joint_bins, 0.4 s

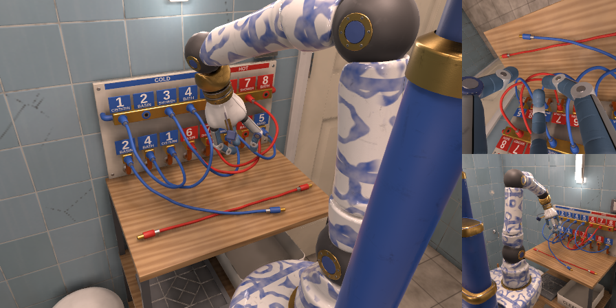R joints -1 4 11 112 -24 68 -15, 428 -16 234, 5 -37 -93, 80 57 -19, 28, tips 0 -39 147, 11 7 147, -12 7 147. Torso joints 462. Base. Camera -172 389 675, 70 -46 -54, -52 -85 4

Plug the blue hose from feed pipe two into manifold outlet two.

146 153 105 153 122 79 185 51 128 128 128 128 128 128 128 128 128 128 128 128 128
